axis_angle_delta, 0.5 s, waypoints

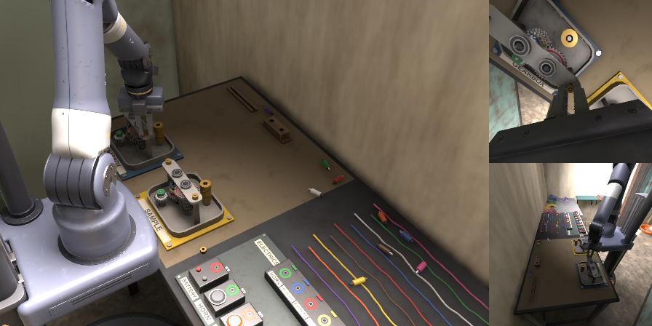R 293 273 119, 0 0 -100, 86 -51 0, 13. Base. Camera -48 -752 939, 40 63 -67, 85 -53 1

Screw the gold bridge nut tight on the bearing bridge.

position: 0.0 0.0 0.0; rotation: 0.02 -0.07 1.00 5.9; gripper: 2.8
base: 0.0 0.0 0.0
